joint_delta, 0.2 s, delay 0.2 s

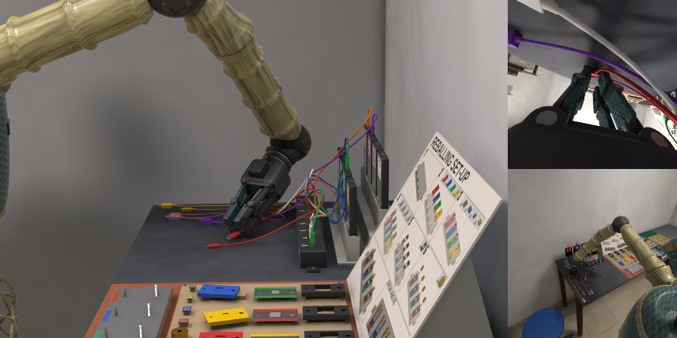R joints 117 25 29 96 -58 -100 2, 632 -333 31, -63 -55 -54, 66 -75 -1, 15. Torso joints 563. Base. Camera 284 -1889 521, 23 94 -23, 97 -24 -3

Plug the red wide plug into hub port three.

R550547521509521529519485 T501 B500500500
